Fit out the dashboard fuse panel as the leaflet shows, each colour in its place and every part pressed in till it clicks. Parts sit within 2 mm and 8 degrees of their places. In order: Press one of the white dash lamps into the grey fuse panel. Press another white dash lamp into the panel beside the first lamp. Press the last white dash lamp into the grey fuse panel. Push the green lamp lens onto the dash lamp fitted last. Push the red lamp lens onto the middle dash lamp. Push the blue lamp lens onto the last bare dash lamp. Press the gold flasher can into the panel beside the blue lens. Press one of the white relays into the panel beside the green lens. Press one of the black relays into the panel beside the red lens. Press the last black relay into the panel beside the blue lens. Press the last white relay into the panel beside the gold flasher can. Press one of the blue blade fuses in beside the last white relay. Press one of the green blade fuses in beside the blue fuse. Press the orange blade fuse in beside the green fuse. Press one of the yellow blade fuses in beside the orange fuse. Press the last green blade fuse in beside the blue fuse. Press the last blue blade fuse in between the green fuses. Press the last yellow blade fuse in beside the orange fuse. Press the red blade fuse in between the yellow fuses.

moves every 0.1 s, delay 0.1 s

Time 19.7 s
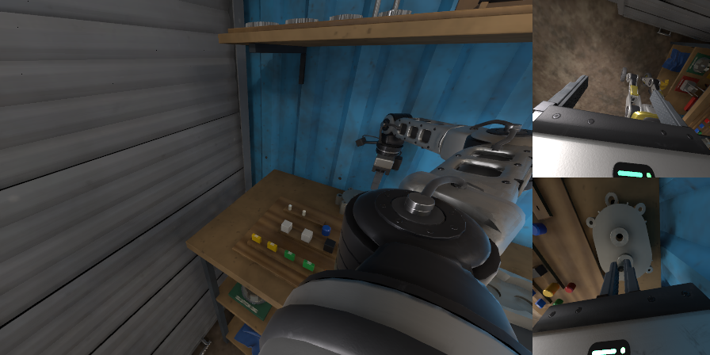C533 R592599385499600500555501584011e588535314 L395542201500600500553500585110e426491136 E442532

hold
B497500500
B489500499
B478500499
B466500499
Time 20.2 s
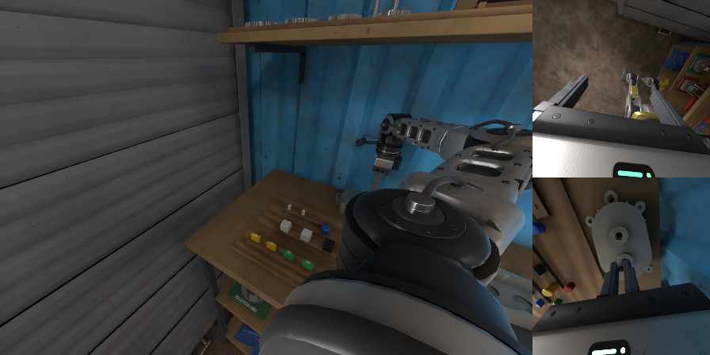C533 R593599385500600500555500584011e590535313 L395542201500600500553500585110e428491135 E442532

B456500498
B448500497
B442500497
B437500498
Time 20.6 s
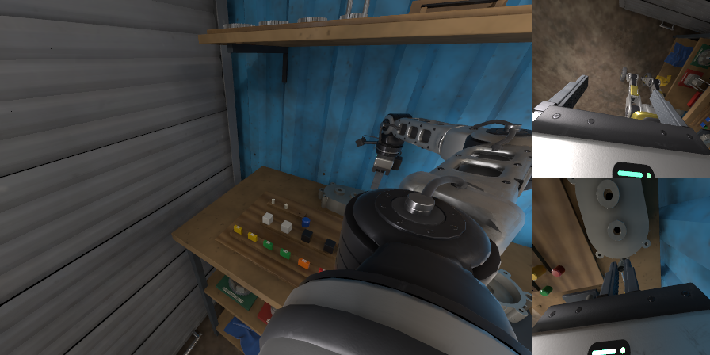C533 R593599385500600500555500584011e589535314 L395542201500600500553500585110e427491136 E442532

B435500497
B435500497
B438500497
B442501498
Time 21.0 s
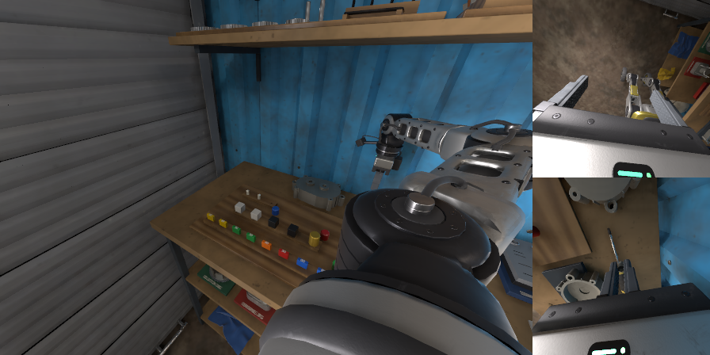C533 R592599385500600500555500584011e591535312 L395542201500600500553500585110e429491135 E442532

B448501498
B456500498
B466500498
B477500499
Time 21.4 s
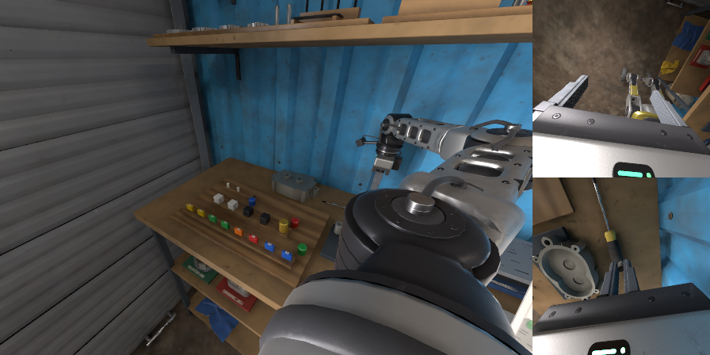C533 R592599386499600500555500584011e589535314 L395542201500600500553500585110e427491136 E442532

B489500499
B494500500
B489500500
B477500501
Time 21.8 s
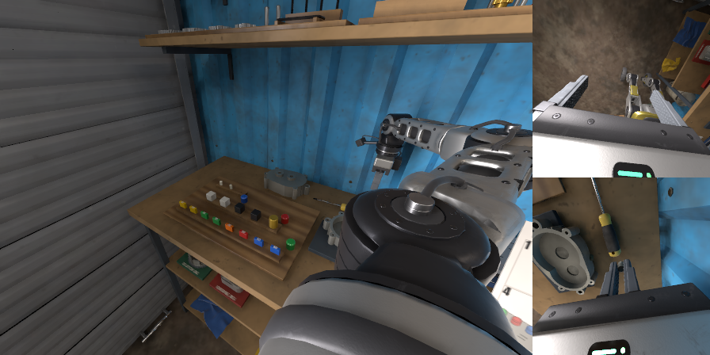C533 R593599385500600500555500584011e588535314 L395542201500600500553500585110e427491136 E442532

B464500501
B454500501
B446500501
B440500502
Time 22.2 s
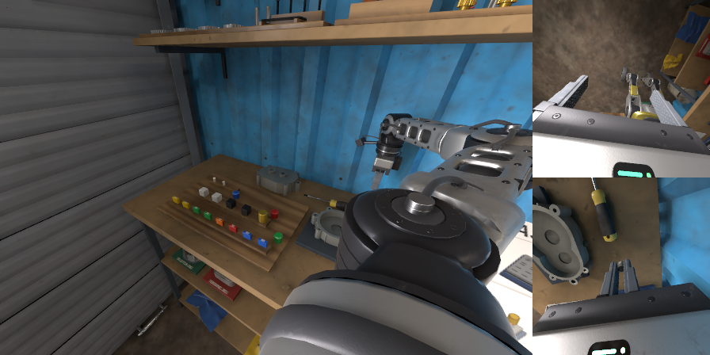C533 R593599385500600500555500584011e591535312 L395542201500600500553500585110e429491134 E442532

B436500502
B435500501
B436500501
B439499502
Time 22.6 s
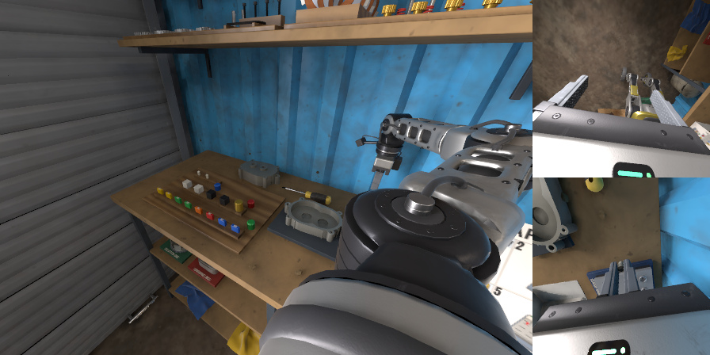C533 R592599385500600500555500584011e588535314 L395542201500600500553500585110e426491136 E442532

B444499502
B451500501
B459500501
B470500501
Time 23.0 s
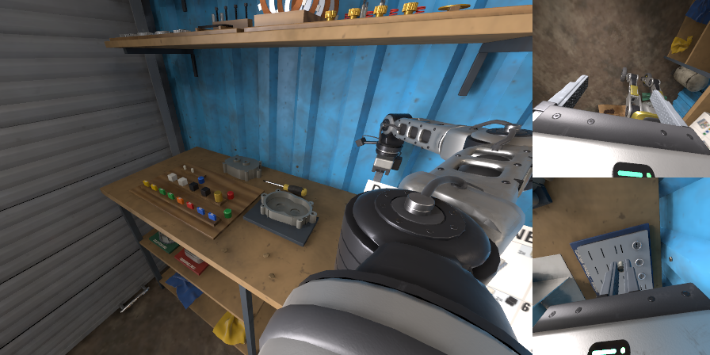C533 R592599386499600500555500584011e590535313 L395542201500600500553500585110e428491135 E442532

B481500501
hold
hold
hold
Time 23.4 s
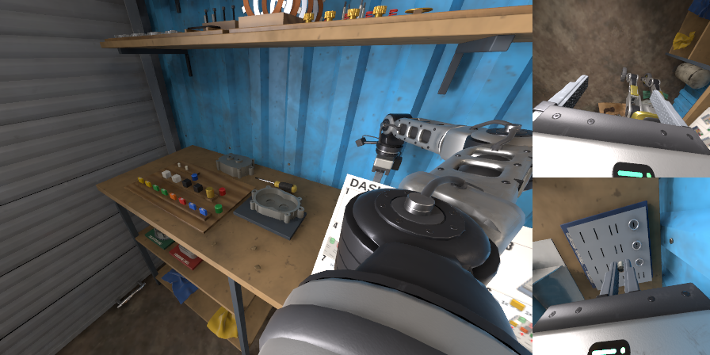C533 R592599386499600500555500584011e588535314 L395542201500600500553500585110e426491136 E442532

hold
hold
hold
hold
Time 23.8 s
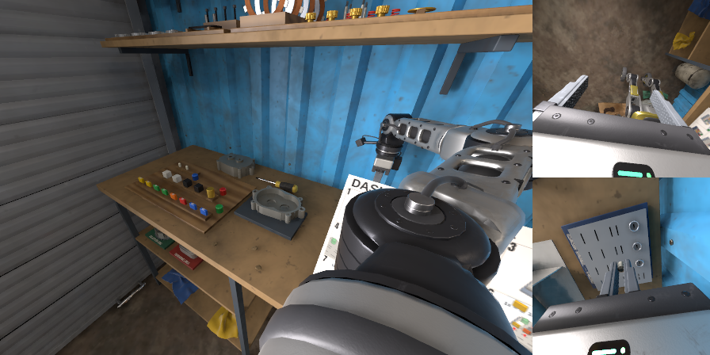C533 R592599385500600500555500584011e588535314 L395542201500600500553500585110e426491136 E442532

R504501501
R510502502
R518505504
R524507506
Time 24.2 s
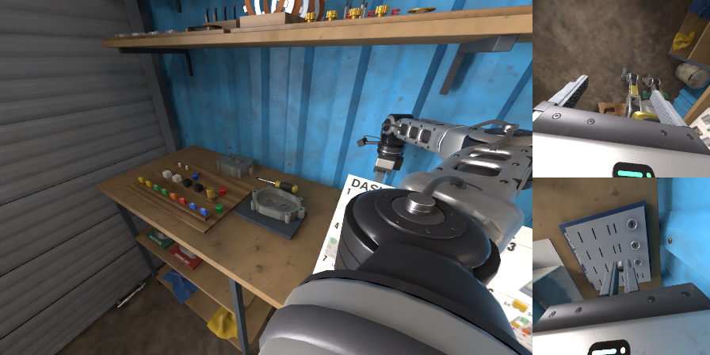C533 R595599386500600500555500584011e588535315 L395542201500600500553500585110e426491136 E442532

R525511506
R523514505
R514514503
R505512502
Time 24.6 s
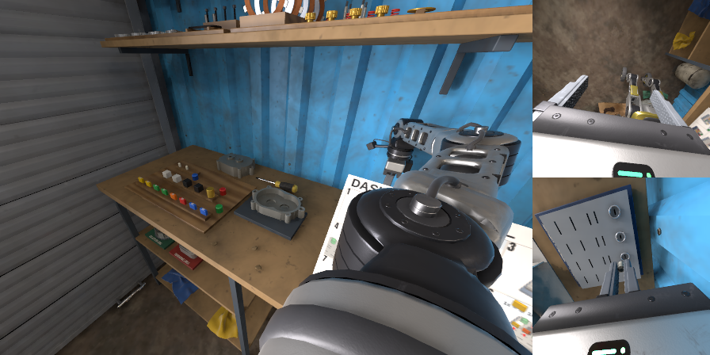C533 R606605388499600500555501584011e583539321 L395542201500600500553500585110e426491136 E442532

R500508500
hold
R500501500
hold
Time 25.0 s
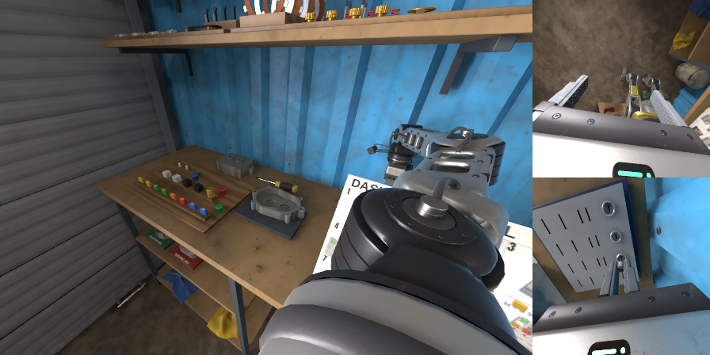C533 R606607388500600500555500584011e583540322 L395542201500600500553500585110e426491136 E442532

hold
hold
hold
R501509499
R501517499
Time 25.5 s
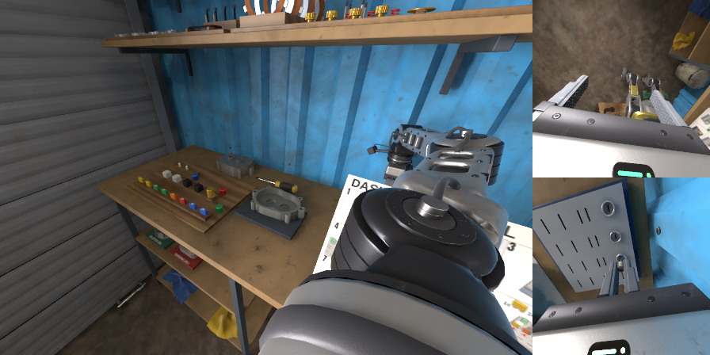C533 R606608388500600500555500584011e583540322 L395542201500600500553500585110e426491136 E442532

R501514500
R501507500
R500503500
R499503500
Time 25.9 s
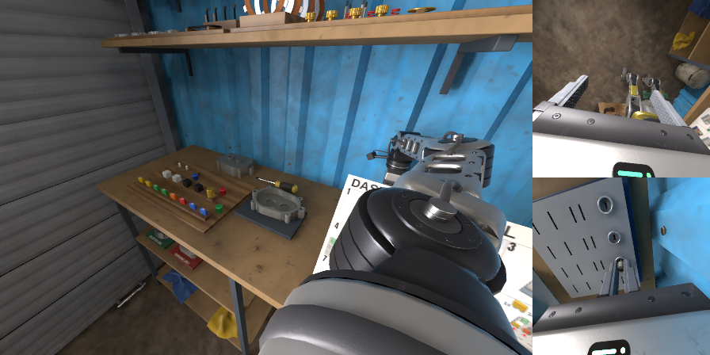C533 R607613388500600500555501584011e582542323 L395542201500600500553500585110e426491136 E442532

hold
hold
hold
R500504500
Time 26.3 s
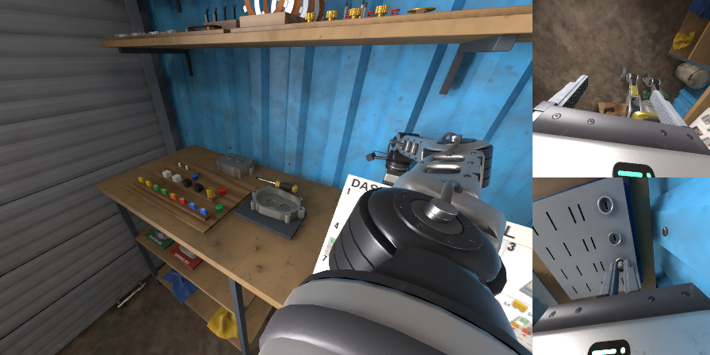C533 R606614388500600500555500584011e582542323 L395542201500600500553500585110e426491136 E442532

R500509500
R500511500
R500511500
R500511500
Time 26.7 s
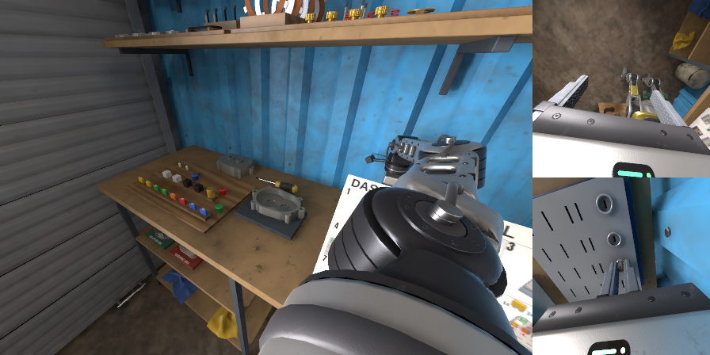C533 R607616389500600500555500584011e581544324 L395542201500600500553500585110e427491137 E442532

R500510500
R500505500
R500500500
R500499500
